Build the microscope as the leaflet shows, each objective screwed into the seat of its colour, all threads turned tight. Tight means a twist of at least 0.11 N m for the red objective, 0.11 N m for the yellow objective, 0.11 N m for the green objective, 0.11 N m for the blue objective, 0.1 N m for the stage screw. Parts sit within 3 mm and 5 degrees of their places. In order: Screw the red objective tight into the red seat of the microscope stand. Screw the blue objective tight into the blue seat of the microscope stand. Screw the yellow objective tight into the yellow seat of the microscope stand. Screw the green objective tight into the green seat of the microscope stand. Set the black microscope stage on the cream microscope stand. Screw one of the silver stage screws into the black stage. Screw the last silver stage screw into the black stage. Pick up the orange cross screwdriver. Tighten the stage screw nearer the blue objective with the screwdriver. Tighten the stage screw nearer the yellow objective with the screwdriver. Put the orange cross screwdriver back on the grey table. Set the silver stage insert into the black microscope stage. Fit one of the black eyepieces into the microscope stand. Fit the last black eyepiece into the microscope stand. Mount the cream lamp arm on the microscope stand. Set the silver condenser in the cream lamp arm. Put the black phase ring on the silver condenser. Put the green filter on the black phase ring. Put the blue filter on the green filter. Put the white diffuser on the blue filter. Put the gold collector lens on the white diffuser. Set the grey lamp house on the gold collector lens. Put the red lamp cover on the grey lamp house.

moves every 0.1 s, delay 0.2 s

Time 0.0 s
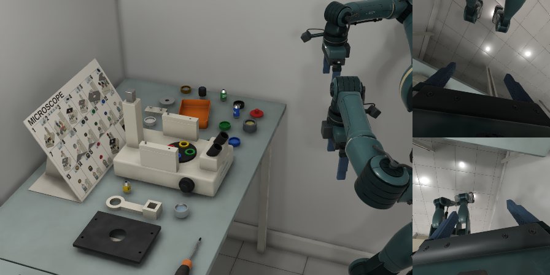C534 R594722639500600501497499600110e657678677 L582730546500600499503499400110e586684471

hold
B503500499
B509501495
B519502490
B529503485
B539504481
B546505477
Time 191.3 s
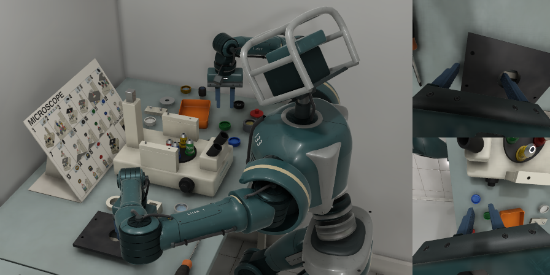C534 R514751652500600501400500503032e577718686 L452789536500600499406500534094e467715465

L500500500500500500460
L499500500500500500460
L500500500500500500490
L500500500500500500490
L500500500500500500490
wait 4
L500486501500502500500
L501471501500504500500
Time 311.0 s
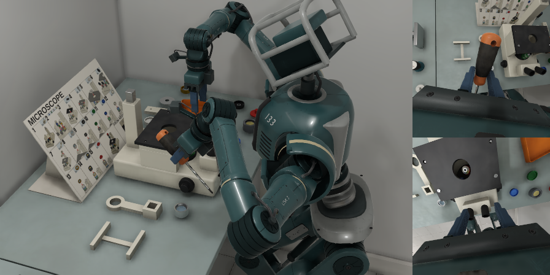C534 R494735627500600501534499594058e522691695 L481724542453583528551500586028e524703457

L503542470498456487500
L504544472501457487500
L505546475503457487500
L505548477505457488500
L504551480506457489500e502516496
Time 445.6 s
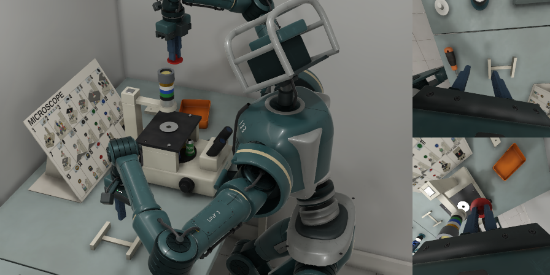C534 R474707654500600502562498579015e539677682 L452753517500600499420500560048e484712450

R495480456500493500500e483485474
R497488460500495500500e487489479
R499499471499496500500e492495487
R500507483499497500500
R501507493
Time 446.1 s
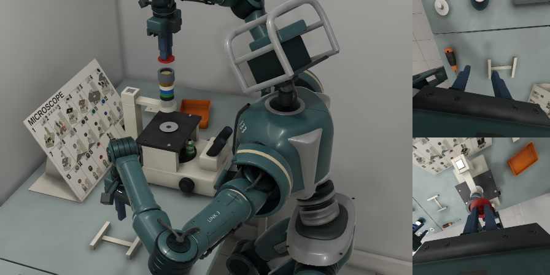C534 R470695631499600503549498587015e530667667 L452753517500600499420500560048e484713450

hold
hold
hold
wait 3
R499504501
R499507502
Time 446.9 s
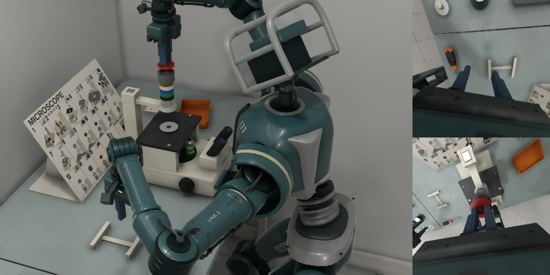C534 R470697626499600502547499588015e529667666 L452753517500600499420500560048e484713450

R499508502
R500506502
R500506501
R500506500
R499506499
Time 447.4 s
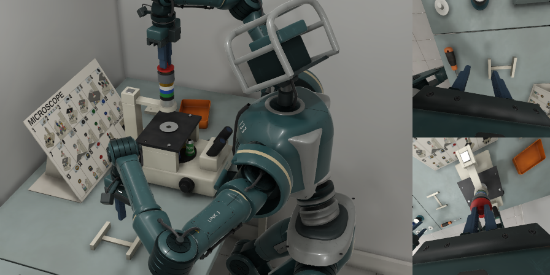C534 R470700627499600502547499588015e529668667 L452753517500600499420500560048e484713450

R499505500
R500504500
hold
R500501500
hold
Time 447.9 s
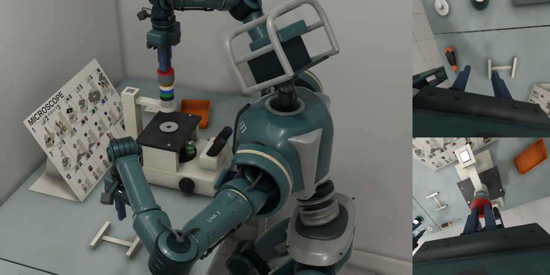C534 R470703627498600502547499588015e529669668 L452753517500600499420500560048e484713450

R500501500500500500513
hold
hold
hold
hold
hold
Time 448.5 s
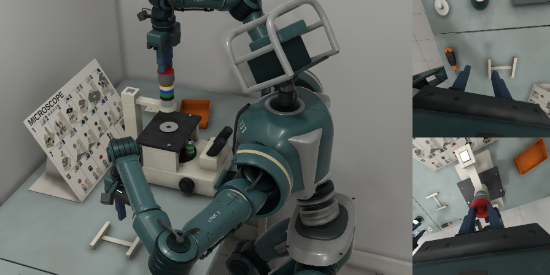C534 R469703627498600502547499588028e529669668 L452753517500600499420500560048e484713450

R500489500
R502479500
R510480498500498500500
R520490497500495500500e512494503
R532501496500491499500e519498512
R542510495500487499500e523503519
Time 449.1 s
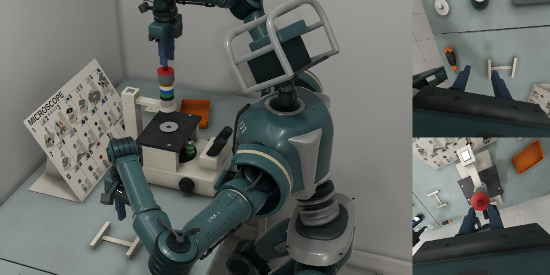C534 R472697626498600502545499589028e529668667 L452753517500600499420500560048e484713450

R546518494500484499500e523509522
R545523494500483499500e521511521
R542527495500484499500e519512520
R537529495500486499500e516512517
R526525497500490499500
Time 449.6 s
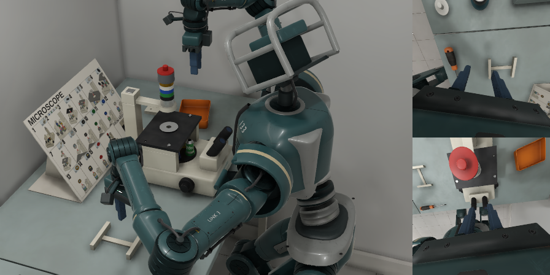C534 R494705624499600502521498598028e541670676 L452753517500600499420500560048e484713450

R514519498500494499500
R505510499
hold
R500500500
hold
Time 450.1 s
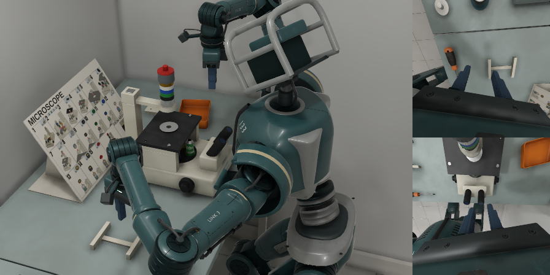C534 R504714622500600502508498600028e545675682 L452753517500600499420500560048e484713450

hold
hold
hold
hold
hold
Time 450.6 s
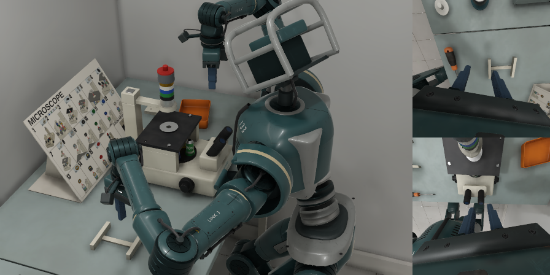C534 R504714622500600502508498600028e545675682 L452753517500600499420500560048e484713450

hold
hold
hold
hold
hold
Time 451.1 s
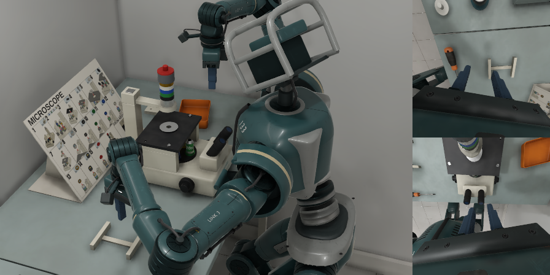C534 R504714622500600502508498600028e545675682 L452753517500600499420500560048e484713450

done
